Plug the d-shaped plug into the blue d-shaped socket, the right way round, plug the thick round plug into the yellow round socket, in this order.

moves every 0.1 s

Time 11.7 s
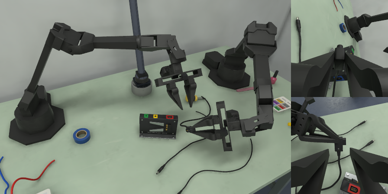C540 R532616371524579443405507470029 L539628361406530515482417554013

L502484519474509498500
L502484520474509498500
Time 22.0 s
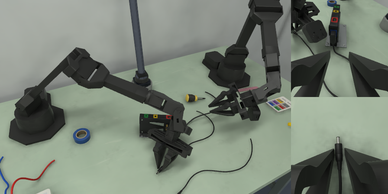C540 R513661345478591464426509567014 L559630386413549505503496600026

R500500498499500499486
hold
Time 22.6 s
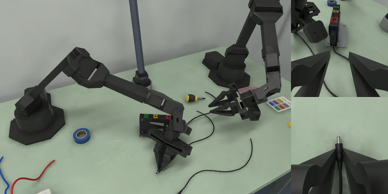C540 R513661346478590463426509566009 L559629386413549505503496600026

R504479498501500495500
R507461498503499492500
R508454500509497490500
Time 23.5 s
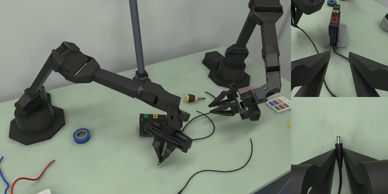C540 R514651350492599491419498558009 L559629386413549505503496600026

R503459517520492487500
R503459518520491487500
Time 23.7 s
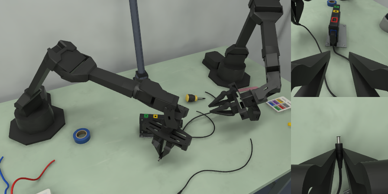C540 R514649353496600503416496554009 L559629386413549505503496600026

R504458517520491487500
R505456517520491487500
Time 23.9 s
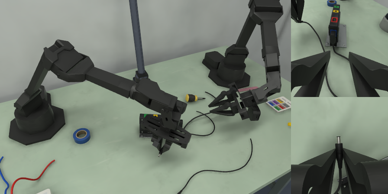C540 R515646356500599514413493549009 L559629386413549505503496600026

R506456516520492486500
R507460516520492486500
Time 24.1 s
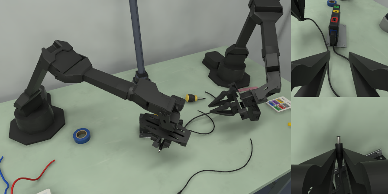C540 R515644359503596526411491544009 L559629386413549505503496600026

R506467516521492488500
R505472517522492489500
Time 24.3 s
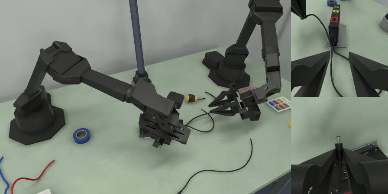C540 R515641361506593537409490539009 L559629386413549505503496600026

R504477518522491490500
R503481518522491491500
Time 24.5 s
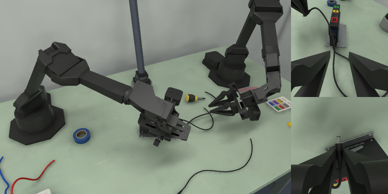C540 R516637364509587548406491534009 L559629386413549505503496600026

R503480518522491491500
R503477517522492491500
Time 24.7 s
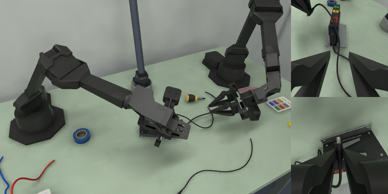C540 R516636367509581559404490528009 L559629386413549505503496600026

R503476517522492490500
R502476517522492490500
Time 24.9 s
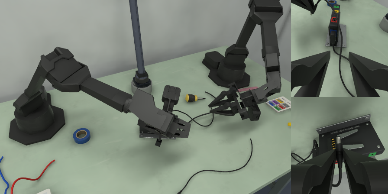C540 R516633370509573568403491523009 L559629386413549505503496600026

R502477516521492490500
R502478514518492491500
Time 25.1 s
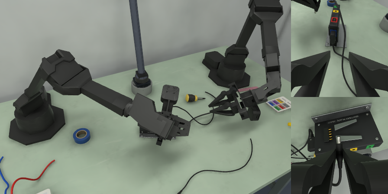C540 R516631373509564576402493518009 L559629386413549505503496600026

R502480512516493492500
R502482509512495493500
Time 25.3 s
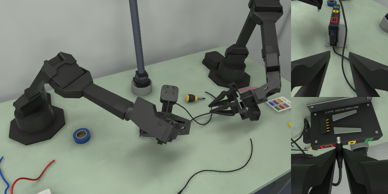C540 R516629375508556582401495513009 L559629386413549505503496600026

R502484507510496494500
hold
